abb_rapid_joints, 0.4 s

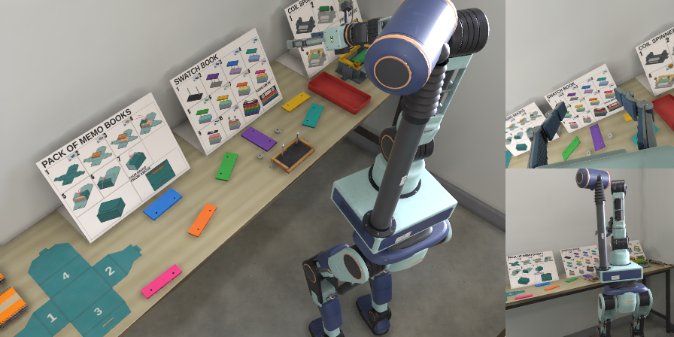R joints 7 -11 -6 138 95 31 78, 512 37 397, 80 35 -48, 27 -94 -22, 106. Torso joints 384. Base. Camera -588 758 1292, 59 -29 -76, -45 -89 -1
MoveAbsJ [7.1,-10.8,-5.6,138.5,95.1,30.5,78.3], vmax, fine, tool0;
g_MoveTo 106.4;
Set_torso [383.6];
Set_base [0.0,0.0,0.0];

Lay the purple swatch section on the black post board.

MoveAbsJ [2.6,-0.7,6.6,134.1,62.4,11.7,112.2], vmax, fine, tool0;
g_MoveTo 70.4;
